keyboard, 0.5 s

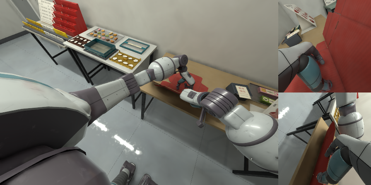R 311 533 311, 53 81 24, -62 17 77, 40, tips 21 16 153, 21 99 155, 8 54 93. L 370 697 518, -7 99 -12, -87 0 49, 40, tips 22 -16 153, 22 -99 155, 8 -54 93. Base. Camera 720, 0 82 58, 100 0 0

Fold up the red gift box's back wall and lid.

R> d14 r30 s1 k4 e10 j12 index 0 1 -1 L> a12 r39 w5 i2 q5 l1
